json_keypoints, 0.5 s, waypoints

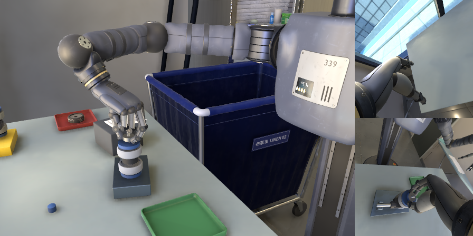R 525 -190 145, 0 0 -100, -65 76 0, 22, tips 15 26 124, 24 63 126, 7 63 126, -10 40 66, -21 39 59. L 466 363 229, 0 0 -100, -100 0 0, 96, tips 15 12 123, 21 -106 124, 4 -106 125, -13 -107 122, -28 -104 102. Base. Camera 764 430 465, -48 -79 -39, -85 52 -1
{"right": {"points": [524.7, -190.2, 265.1, 538.4, -206.2, 145.1, 511.2, -174.5, 145.1], "thumb": [14.7, 26.4, 124.5], "index": [24.2, 63.4, 126.1], "middle": [6.7, 62.9, 125.6], "ring": [-9.8, 40.2, 65.6], "little": [-21.4, 39.0, 59.3]}, "left": {"points": [466.0, 363.0, 349.0, 408.0, 362.9, 229.0, 524.0, 363.0, 229.0], "thumb": [15.0, 12.0, 123.1], "index": [21.1, -105.7, 124.2], "middle": [4.0, -106.2, 125.3], "ring": [-12.6, -106.9, 121.5], "little": [-28.2, -104.4, 102.2]}, "base": [0.0, 0.0, 0.000]}

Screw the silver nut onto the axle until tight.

{"right": {"points": [525.6, -190.9, 263.9, 525.3, -203.2, 144.0, 524.9, -179.7, 143.9], "thumb": [16.4, 47.4, 118.4], "index": [22.3, 53.5, 122.3], "middle": [5.5, 55.8, 122.2], "ring": [-9.7, 40.2, 60.2], "little": [-20.4, 40.0, 55.2]}, "left": {"points": [466.2, 362.5, 349.0, 408.2, 362.5, 229.1, 524.2, 362.6, 229.0]}, "base": [0.1, 0.0, 0.000]}
